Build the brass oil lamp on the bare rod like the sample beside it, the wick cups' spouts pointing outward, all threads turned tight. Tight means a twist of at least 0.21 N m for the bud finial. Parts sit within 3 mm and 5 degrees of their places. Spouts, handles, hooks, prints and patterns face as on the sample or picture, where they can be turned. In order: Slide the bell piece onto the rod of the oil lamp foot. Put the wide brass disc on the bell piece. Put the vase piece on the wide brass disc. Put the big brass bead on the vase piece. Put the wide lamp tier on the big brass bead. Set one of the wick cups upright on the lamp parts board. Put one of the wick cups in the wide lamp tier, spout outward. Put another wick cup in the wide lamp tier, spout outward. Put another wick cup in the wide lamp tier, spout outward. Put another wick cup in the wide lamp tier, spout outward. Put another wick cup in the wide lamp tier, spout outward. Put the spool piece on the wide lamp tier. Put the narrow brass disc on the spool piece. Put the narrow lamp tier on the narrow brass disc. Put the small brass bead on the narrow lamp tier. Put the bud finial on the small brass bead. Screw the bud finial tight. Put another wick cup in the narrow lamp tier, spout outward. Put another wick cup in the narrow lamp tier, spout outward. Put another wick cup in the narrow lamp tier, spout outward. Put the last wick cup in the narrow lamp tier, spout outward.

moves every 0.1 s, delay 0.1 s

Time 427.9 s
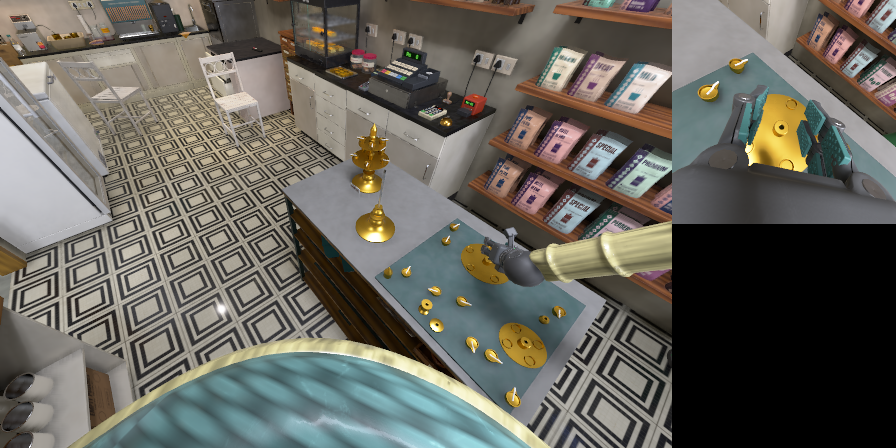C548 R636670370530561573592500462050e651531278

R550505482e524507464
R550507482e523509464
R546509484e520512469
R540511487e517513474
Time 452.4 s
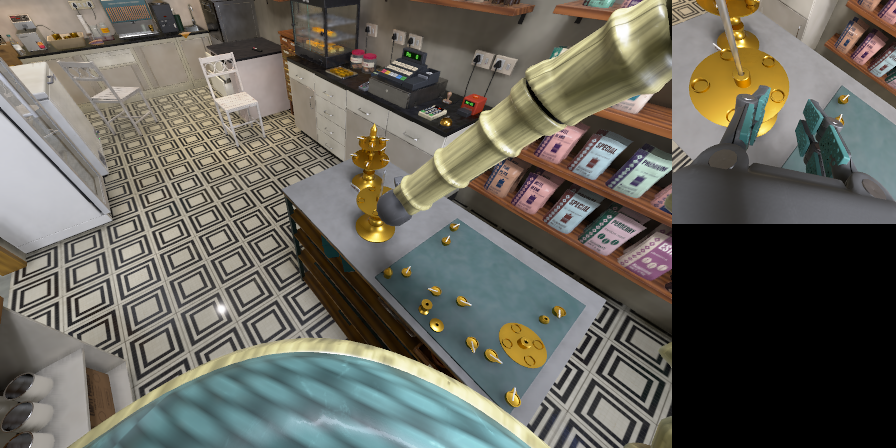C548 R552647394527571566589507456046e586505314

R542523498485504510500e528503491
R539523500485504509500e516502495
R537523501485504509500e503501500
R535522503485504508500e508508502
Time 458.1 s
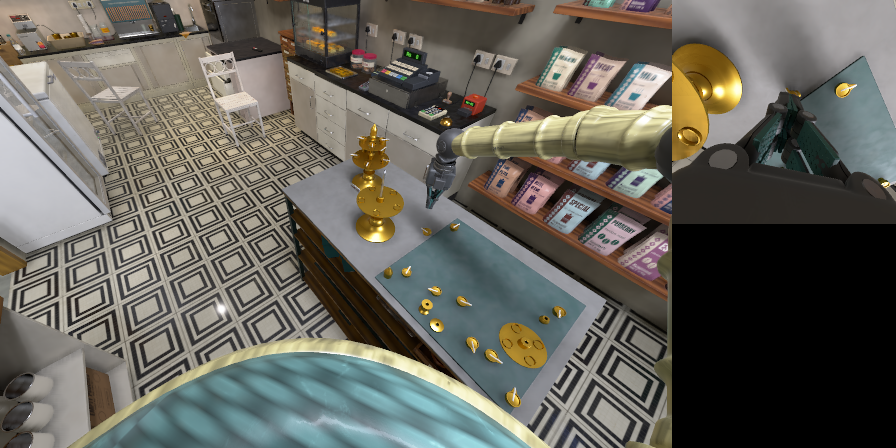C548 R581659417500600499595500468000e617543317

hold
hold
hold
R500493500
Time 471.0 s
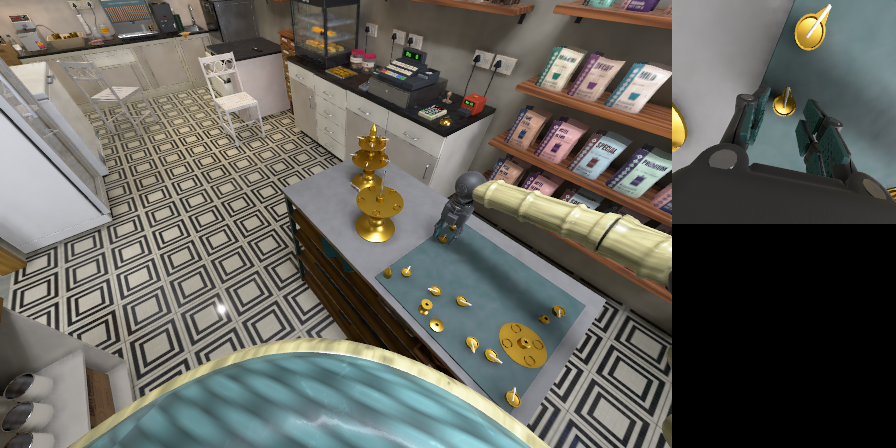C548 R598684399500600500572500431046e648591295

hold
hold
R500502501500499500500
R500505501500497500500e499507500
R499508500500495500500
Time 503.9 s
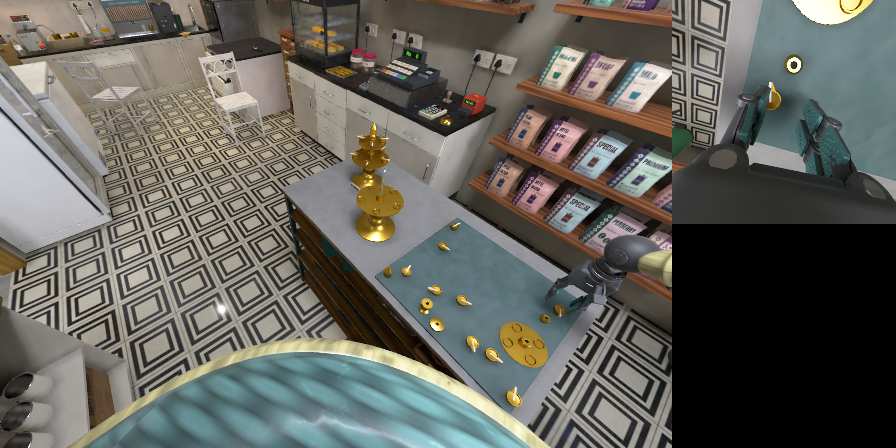C548 R667679330500600500428500569045e677557228

R501510498
hold
R499500500
hold
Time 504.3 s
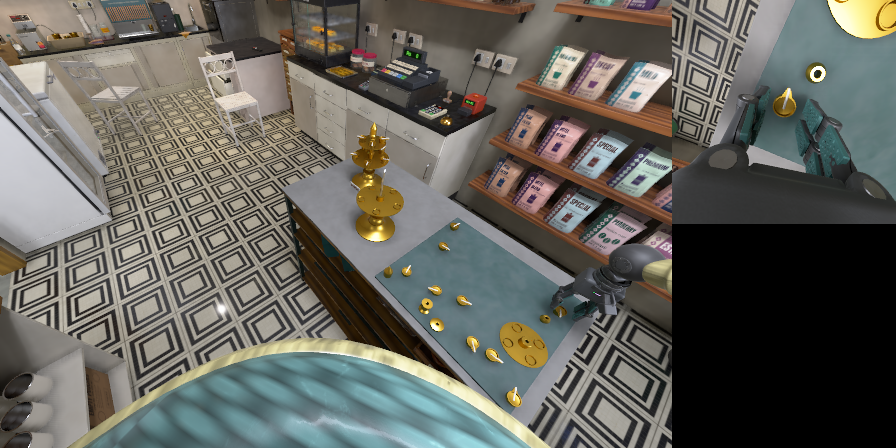C548 R668682328500600499424501565045e677558228

hold
R499504501500498500500
R499507501500497500500
R499509500500497500500
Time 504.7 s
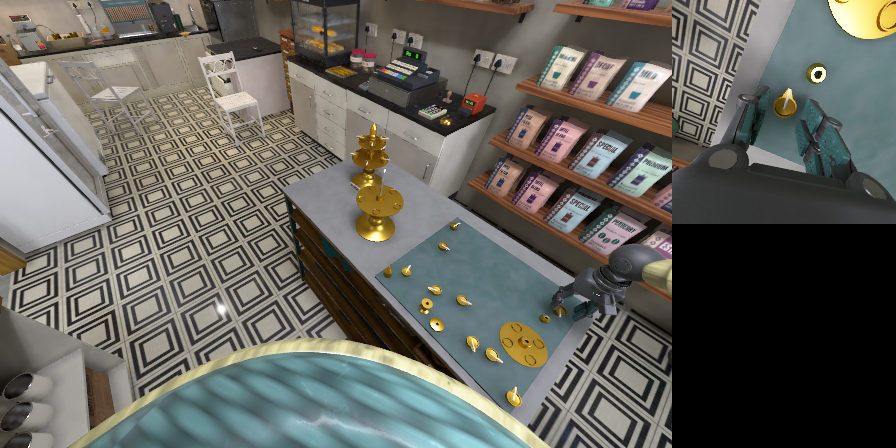C548 R668684329500600499423501563045e677558229

R499509500500497500500
R499509500
R499508500
R499505499500499499500
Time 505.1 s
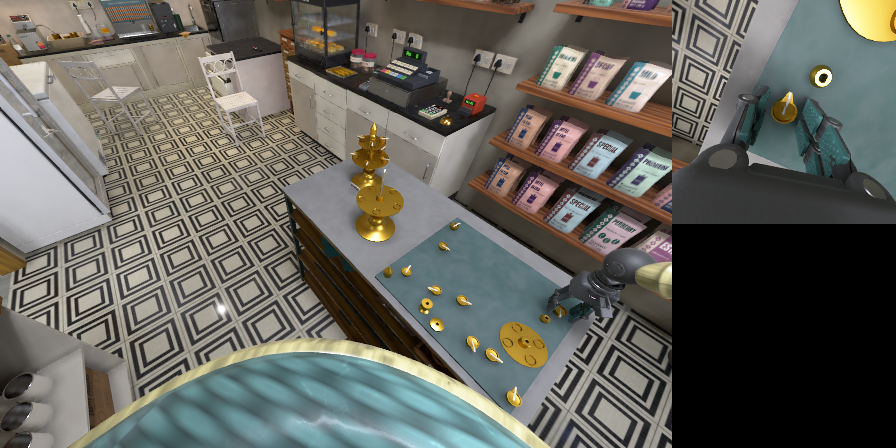C548 R668688329500600499421500561045e677560231

hold
hold
R500499500500500500480
hold
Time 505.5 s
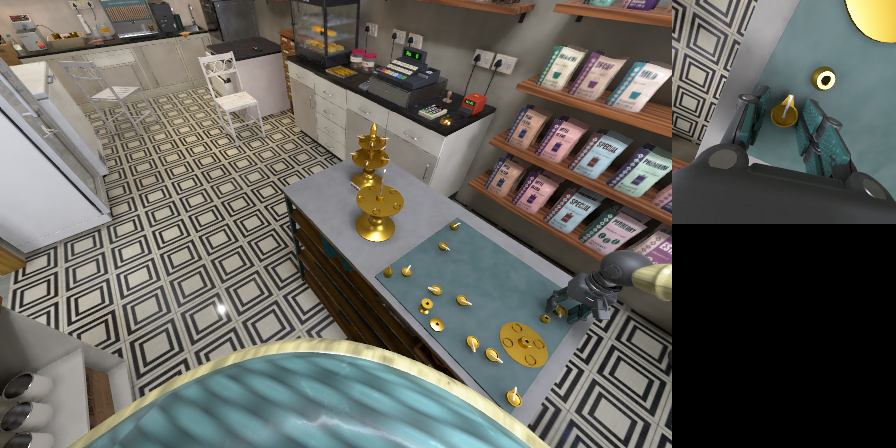C548 R668688328501600499420501561045e677560231

hold
hold
R499499500
R499497500
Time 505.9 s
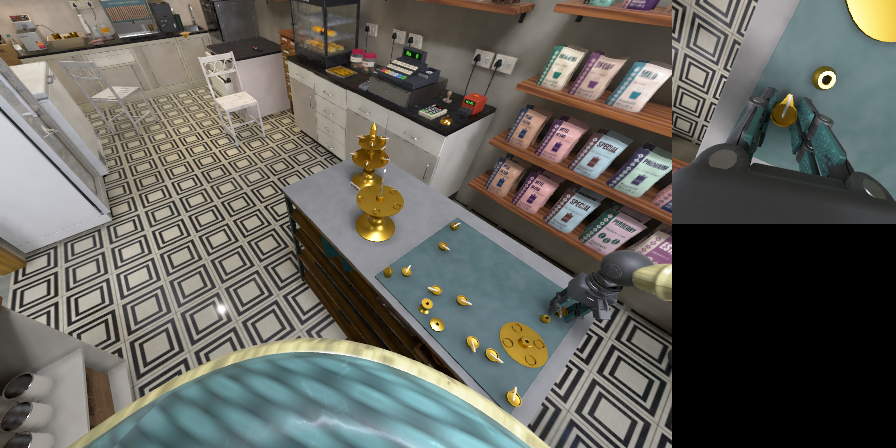C548 R668688328500600499420501561030e677560231

R499494500
R499492500
R499492500
R499495501
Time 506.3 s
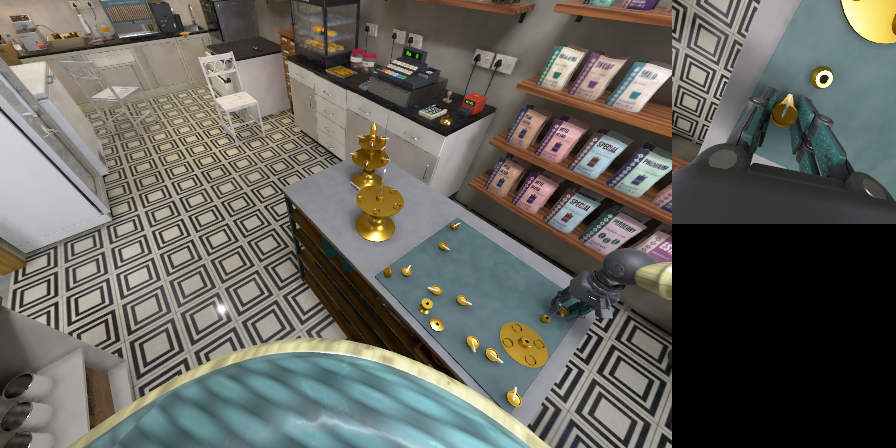C548 R668686328500600499420501561030e677559230

hold
hold
hold
R498493500
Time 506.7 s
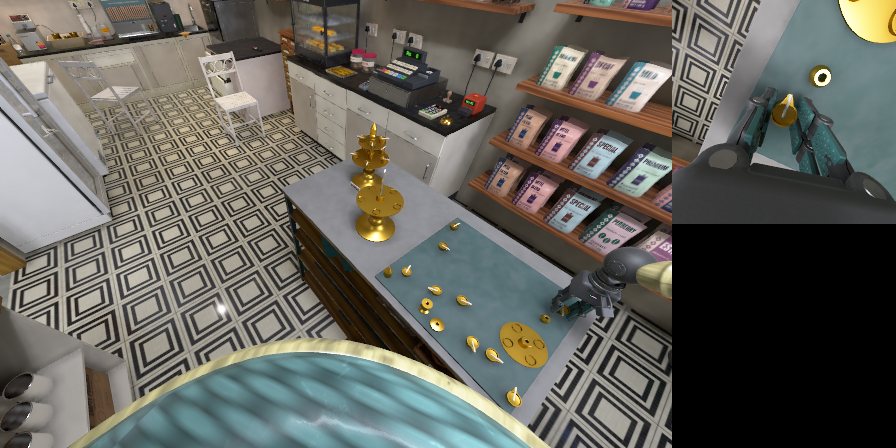C548 R668685329500600499420501561030e677559230

R496486502
R486482507500499500500
R474482513500498500500
R463482520500498500500
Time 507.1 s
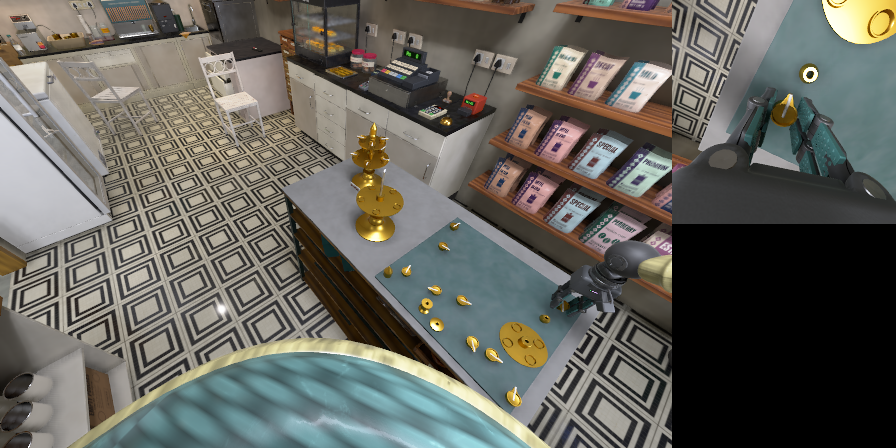C548 R661678333501600499419501559030e676556232

R458483523500497500500
R455486524500496500500
R454487524500496501500
R454488524500497501500
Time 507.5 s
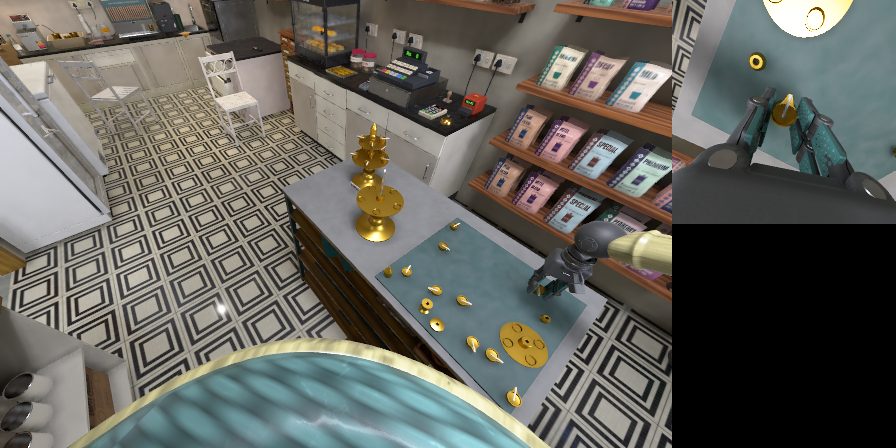C548 R642672343500600499416501555030e672550244

R454488524500497500500
R454488524500496500500
R454488524500496500500
R455488525500497501500
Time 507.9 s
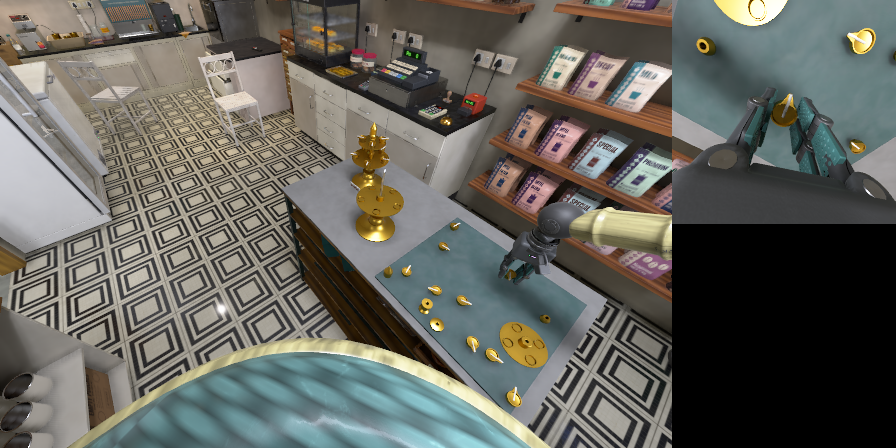C548 R624668352501600499414501551030e666546259

R455488524500497501500
R455488524500497500500
R454487524501496500500
R454487525501496500500
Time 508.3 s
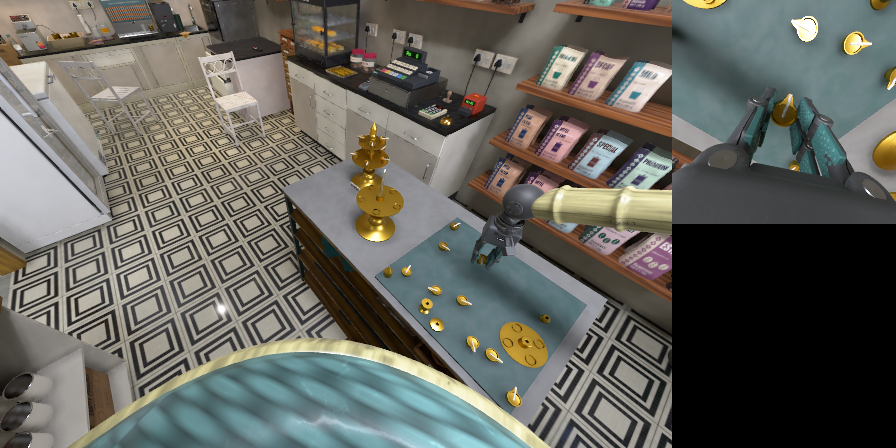C548 R605663362501600499412501547030e658542275

R455488525500497500500
R455488524500497501500
R455488524500496501500
R455488524500496500500
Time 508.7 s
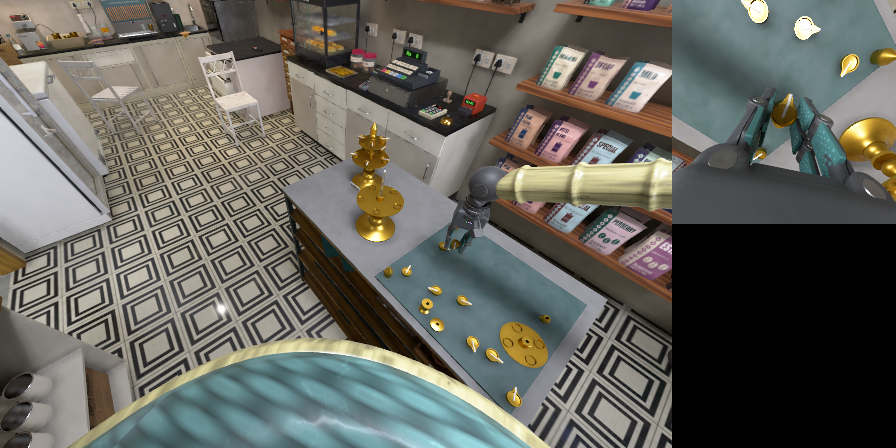C548 R585658373500600499409501542030e647539289

R455488524500497500500
R454488524501497500500
R454488524501497500500
R455488524501496500500
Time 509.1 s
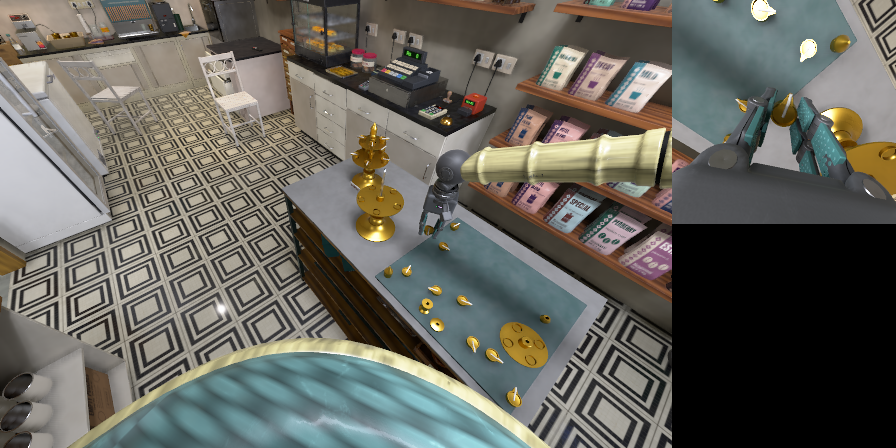C548 R566653384501600499407501538030e634538302

R456488524500496500500
R455489524500497501500
R455489524500497501500
R456491524501497500500
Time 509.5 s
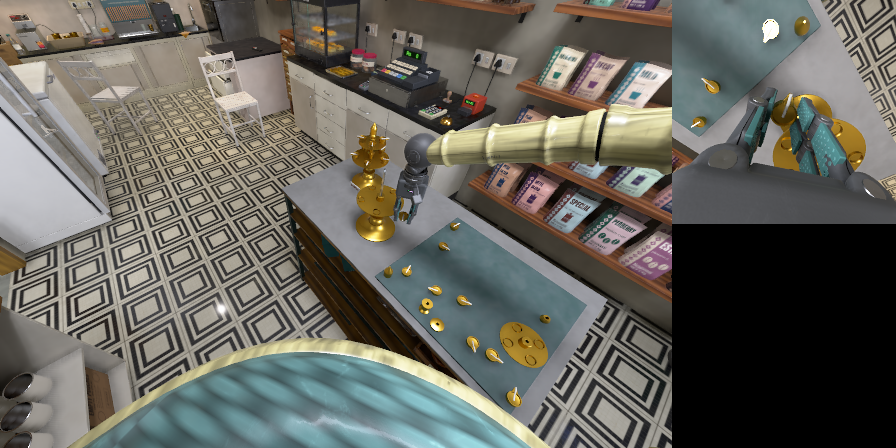C548 R546648394500600499405501533030e620539314

R459493523501497500500
R468498519500497500500
R478503514
R489508509
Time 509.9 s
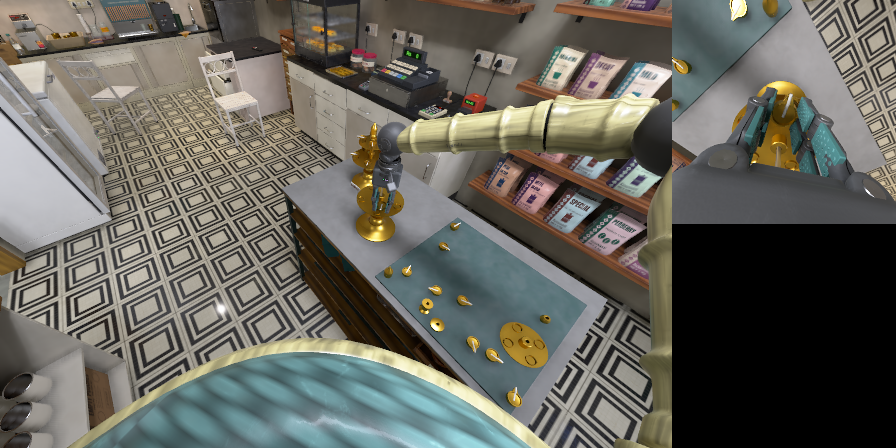C548 R532647402501600498404501529030e608542322

R497510505
R500506502501500500500
R500502500
hold
